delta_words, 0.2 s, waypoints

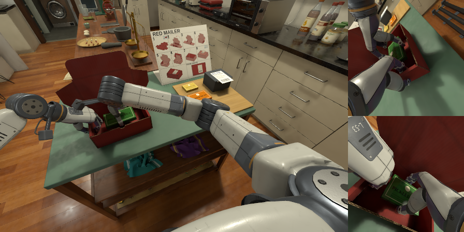R -238 441 422, 0 100 0, -45 0 89, 75, tips 15 3 124, 24 93 126, 6 94 125, -10 43 56, -22 41 51. L -336 463 361, -12 99 11, -83 -4 -55, 5, tips 15 -38 123, 23 -58 125, 6 -59 125, -10 -43 56, -22 -42 51. Base. Camera 1288, 0 72 69, 100 0 0

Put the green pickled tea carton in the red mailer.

R down 36 tipaway 0 close 15t501516500i499493500m500494500r500500500l501499501 L down 4 tipaway 0 close 4t503486495i500503499m499505497r500500501l500500500 B500500500
